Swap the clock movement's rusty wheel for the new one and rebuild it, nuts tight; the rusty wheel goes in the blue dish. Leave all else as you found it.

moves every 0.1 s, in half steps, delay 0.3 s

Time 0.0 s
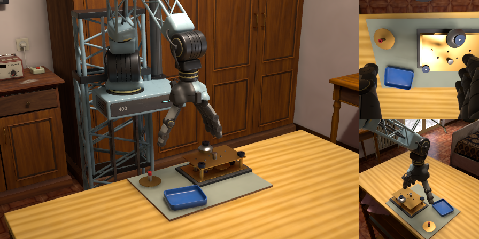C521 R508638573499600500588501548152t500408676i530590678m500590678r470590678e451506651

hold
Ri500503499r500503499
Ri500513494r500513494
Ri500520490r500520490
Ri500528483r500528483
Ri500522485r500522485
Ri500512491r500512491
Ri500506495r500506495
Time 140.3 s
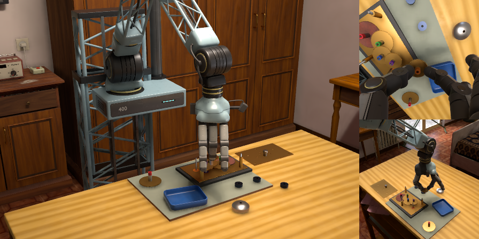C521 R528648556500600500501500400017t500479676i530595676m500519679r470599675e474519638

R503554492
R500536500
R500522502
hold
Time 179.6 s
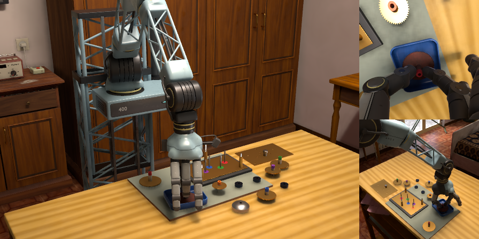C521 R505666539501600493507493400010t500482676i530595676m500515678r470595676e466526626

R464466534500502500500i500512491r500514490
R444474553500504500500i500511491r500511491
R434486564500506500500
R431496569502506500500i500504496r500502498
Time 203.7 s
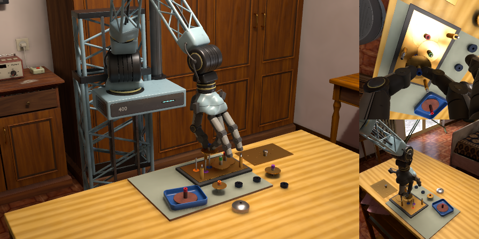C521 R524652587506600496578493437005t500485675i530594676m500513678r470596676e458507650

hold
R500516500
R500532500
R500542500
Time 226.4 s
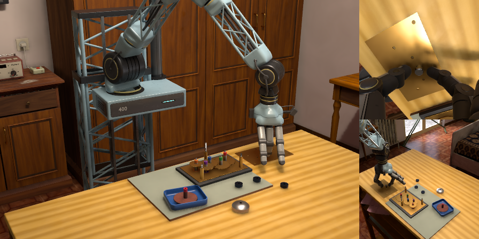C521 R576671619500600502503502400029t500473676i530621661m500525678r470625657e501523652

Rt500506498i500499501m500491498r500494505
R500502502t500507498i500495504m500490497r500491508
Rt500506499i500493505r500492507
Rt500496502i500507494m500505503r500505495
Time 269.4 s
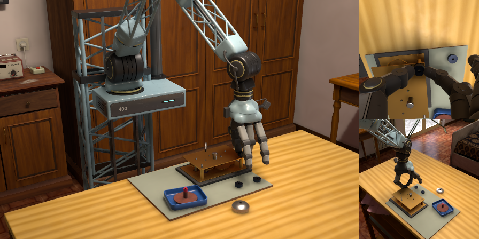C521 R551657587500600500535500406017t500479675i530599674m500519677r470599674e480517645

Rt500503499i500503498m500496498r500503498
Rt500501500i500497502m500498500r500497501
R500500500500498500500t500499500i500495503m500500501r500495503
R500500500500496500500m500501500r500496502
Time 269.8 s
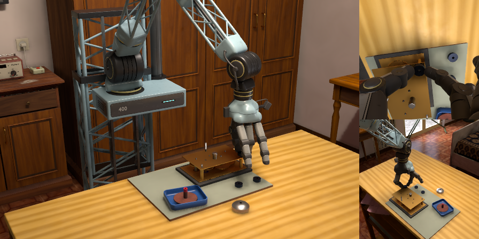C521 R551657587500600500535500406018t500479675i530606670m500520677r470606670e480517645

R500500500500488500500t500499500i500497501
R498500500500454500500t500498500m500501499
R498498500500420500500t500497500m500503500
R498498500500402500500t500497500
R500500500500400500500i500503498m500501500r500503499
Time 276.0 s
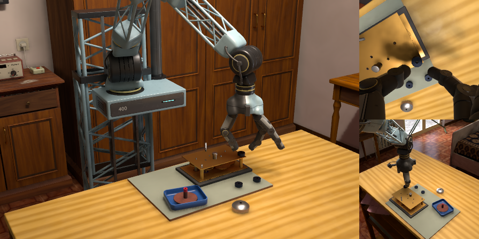C521 R553651584500600500600500509033t500471676i530616664m500527677r470616664e469520634

R521574461498456498500
R509568481498478498500r500501500
R503542494
hold
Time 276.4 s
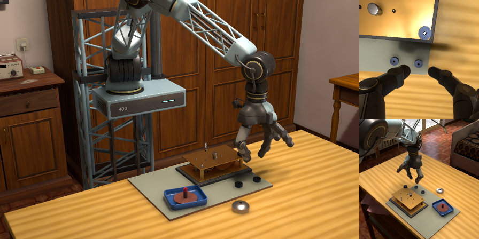C521 R560656570499600501580500559033t500471676i530624657m500528678r470624657e471533620

hold
hold
hold
R500512500500506500500
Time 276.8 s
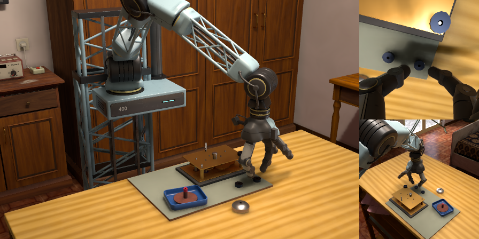C521 R561665568500600500574500567033t500471676i530624657m500527678r470625657e472539615

R500524502500510500500
R502532502500510500500
R502528502
R500516502
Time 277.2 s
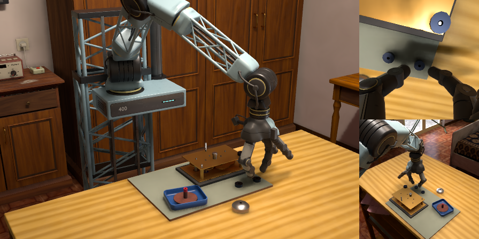C521 R561665568500600500575500566033t500471676i530624657m500527678r470625657e472539615

R498506500
hold
hold
R500500500500498500500t500503500m500496500
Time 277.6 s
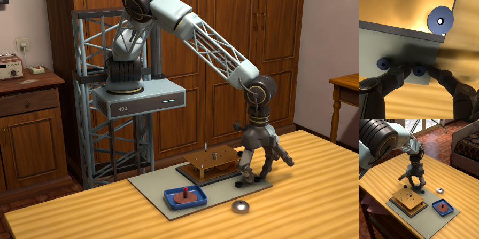C521 R561671568500600500578500563033t500471676i530624657m500527678r470625657e474541614

Rt500505500m500495500
R500500500500496500500t500505500m500495500
Rt500505500m500495500
R500502500500496500500t500505500m500495500
R500500500500496500500t500505500m500494500
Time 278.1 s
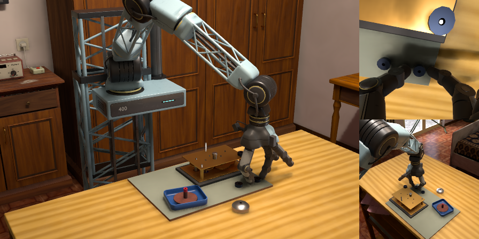C521 R561671568500600500577500563029t500473676i530624657m500525678r470625657e474541614

Rt500502499m500496499r500499501
R500502500500496498500t500505498i500496504m500492497r500497503
R500502500t500508497i500493506m500488495r500493506
Ri500493506r500492507
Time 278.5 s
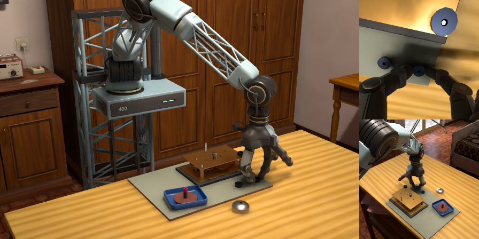C521 R561671568500600500576500565022t500476676i530624657m500521679r470625657e474541614

Rt500509497i500492506m500488495r500492507
Ri500492506m500488496r500492506
Ri500492506r500492506
R502490500i500492505r500493505
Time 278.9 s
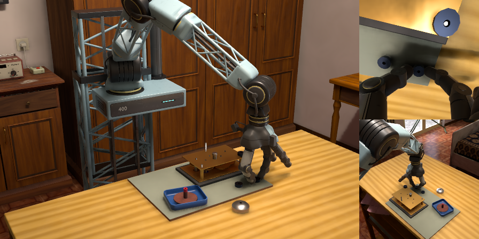C521 R561671568500600500574500567020t500477676i530618663m500520678r470618663e473541613

R500470500i500492505r500494504
R492440499t500508498i500493504m500490497r500498501
R478414498500496500500t500505498i500493504m500494498
R454410498500490500500t500504499i500497501
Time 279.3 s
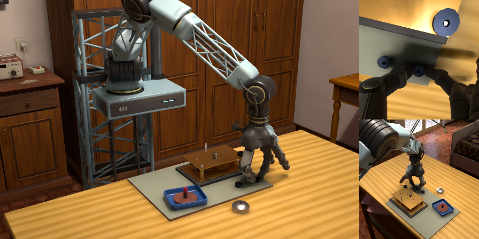C521 R561671568500600500574500567020t500477676i530610669m500520678r470610669e473541614

R423426499502484500500t500505499
R397452498502480500500i500501499m500492497r500499500
R383476496500476500500t500506498i500499500m500491497r500498501
R381494498500476502500t500507497i500497502m500490496r500496502
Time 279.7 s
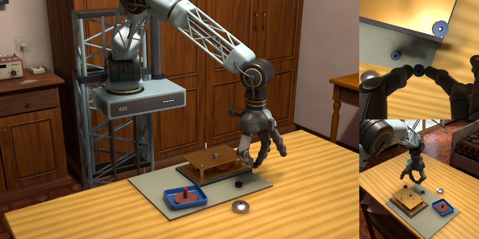C521 R557656568501600500572500569020t500477676i530601673m500521678r470608670e467533618

R381504498500476502500t500508497i500495502m500489496r500494503e418478516
R395512498502478500500t500509497i500495502m500488496r500493504e427486510
R416522496500482500500i500496502r500493503e444494505
R450522497500490500500r500494503
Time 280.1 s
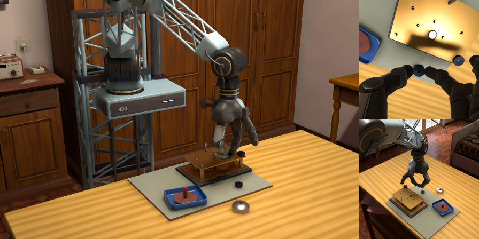C521 R535650567501600499561500579020t500477676i530601673m500520678r470606671e451524624

R480516501
hold
R500500500502500502500t500506498i500499500m500491497r500498501
Rt500504499i500503499m500494499r500502499
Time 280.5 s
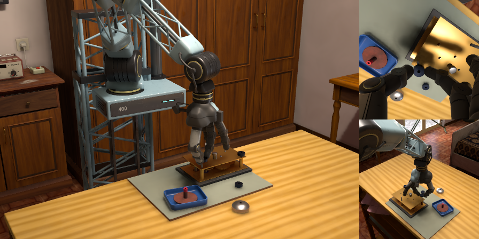C521 R518654567501600500550500586020t500477676i530596676m500520678r470597675e439522625

Ri500507497r500506497
Ri500509496m500494498r500508496
R500504502i500507496r500508496
R500510502
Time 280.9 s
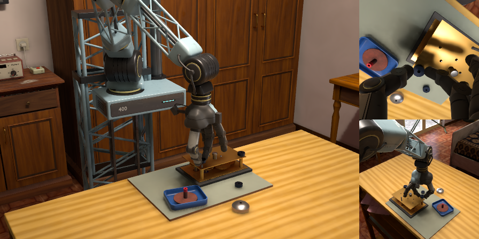C521 R517654567500600501550500586020t500477676i530595676m500521678r470596676e439523625

R500512502i500503498r500504498
R500512502
R500512502
R500510500
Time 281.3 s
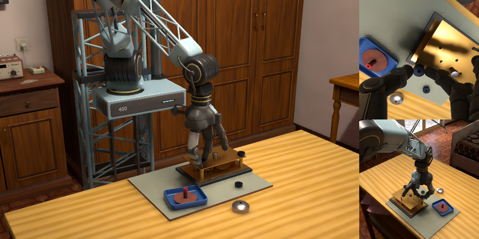C521 R517655567500600501550500586021t500477676i530605671m500521678r470605671e440523624

R500506500
Rt500505498m500493497
Rt500506498i500498501m500491497r500499500
Ri500495503m500490497r500497501
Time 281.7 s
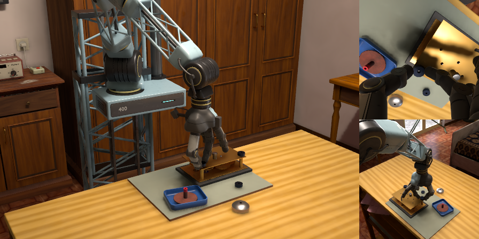C521 R517657567500600501550500586020t500477676i530606671m500521678r470607670e440524624

Rt500507498i500493504m500489497r500495503
R502502500500520500500t500509497i500493504m500486496r500493504
R502502500500558500500r500493504
R502500498500590500500i500496502m500486495
R502500498500602500500r500497501
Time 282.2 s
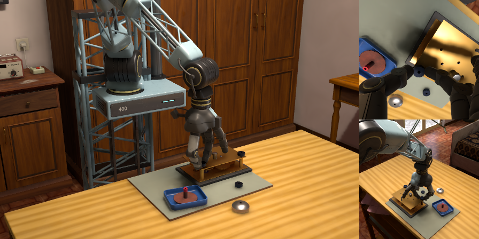C521 R517657567500600500550500586020t500477676i530602673m500520678r470604672e440524624

R502500498502602500500
R500500500502602500500i500498500r500498501
R500502498502602500500e535488520
R500500500500602502500
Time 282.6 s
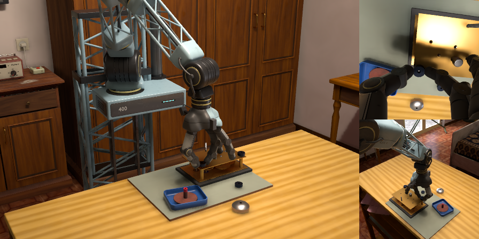C521 R518657567500600500591500543019t500478676i530596676m500520678r470597675e448520629

R500502500500602502500
R500500500500602500500
R500500500502602500500
R498502500502600500500
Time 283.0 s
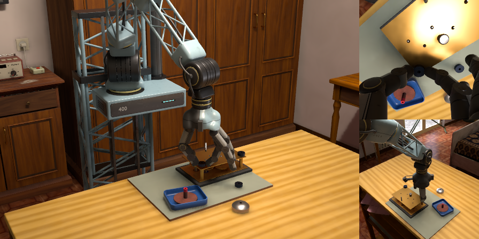C521 R518657567500600500596500473019t500478676i530595676m500520678r470596676e456517634

R500502500502600500500e530496515
R498500500500602500500
R498500500500602500500
R500500502500602502500
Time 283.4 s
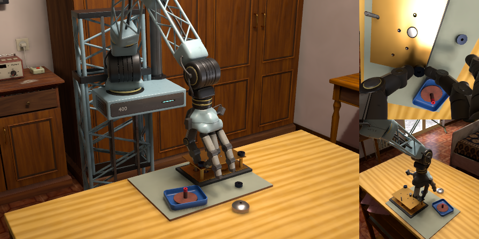C521 R518657567500600500563500422019t500478676i530595676m500520678r470596676e462516637

R502500502502600502500
R502500502502600500500
R500502502500600500500
R500500502500602502500e529500517
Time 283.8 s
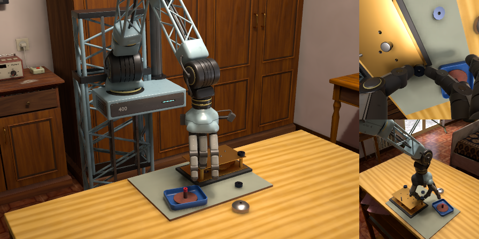C521 R518657567500600500488500401019t500478676i530595676m500520678r470596676e470515642

R502500502500602502500
R500500500500602500500
R500500502500602500500
R502502502500602500500
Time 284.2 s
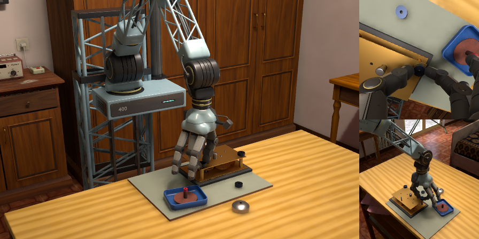C521 R518657567500600500433500426019t500478675i530595676m500520678r470596676e475515645

R502502500502600500500
R500500500500600500500
R500500500500592502500
R502500502500558502500
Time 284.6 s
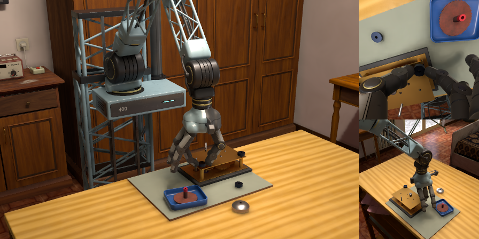C521 R518657567500600500400500497018t500479675i530595676m500520678r470596676e483515649

hold
R500500500500502500500
hold
Rr500499500
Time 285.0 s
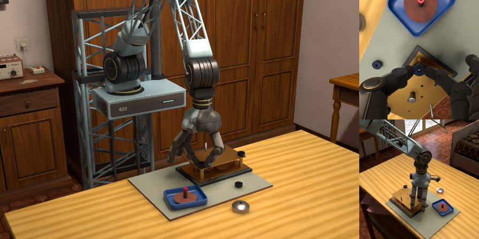C521 R518657567500600500412500547018t500479675i530595676m500520678r470596676e488516652

Rt500504499m500494498
R500500500500498500500t500499500m500500501r500501500
Rm500501500r500501500
R500500500500496500500t500499500
R500500500500472500500t500499500m500500499
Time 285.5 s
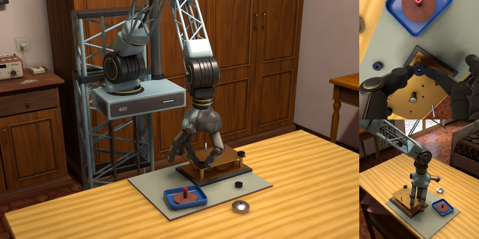C521 R518657567500600500412500547019t500478676i530595676m500520678r470594676e488516652

R498498500500436500500t500498500i500502499m500501500r500502499
R496496499500408500500t500497500m500503500
R498498500500398500500t500497500e457494478
R500500500500398498500
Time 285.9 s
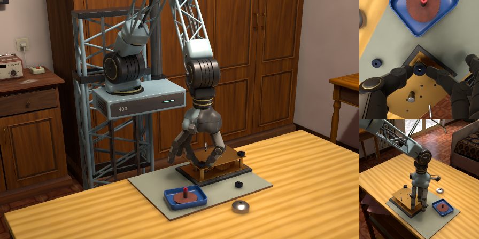C521 R518657567500600500406500535022t500477676i530595676m500522678r470596676e487516651

R500500500500398498500i500513493r500513492
R500500500500398500500i500516491r500520488
R500500500500398500500i500521487r500520487
R500500500500400500500i500516489r500514489
